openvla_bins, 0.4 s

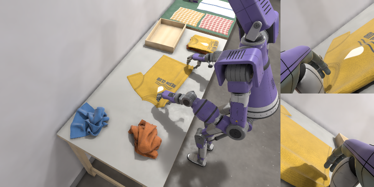R 395 -217 1515, -25 46 85, -78 -62 10, 44, tips 15 17 125, 21 76 126, 4 76 125, -12 76 122. L 159 47 1305, -24 46 85, 78 61 -11, 44, tips 15 -17 124, 21 -76 126, 4 -77 125, -12 -76 122. Base. Camera 1091, 0 -63 -78

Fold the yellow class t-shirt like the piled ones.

122 112 113 118 140 119 117 128 128 128 128 128 128 128 128 128 128 128 128 124 111 114 117 139 119 118 128 128 128 128 128 128 128 128 128 128 128 128 128 128 128
